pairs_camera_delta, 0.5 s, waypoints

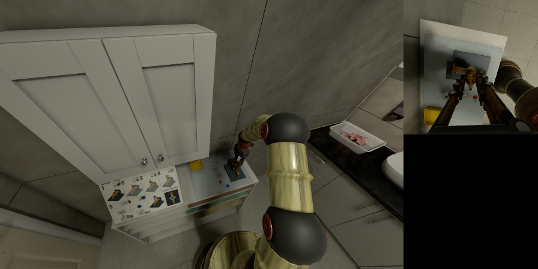R 257 209 974, 0 71 70, 50 61 -62, 26. Camera 964, 0 -71 -70

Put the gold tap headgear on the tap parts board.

position x=-27 y=+4 z=-33 rotation rx=+0.0 ry=-5.7 rz=-5.6 grip=-26
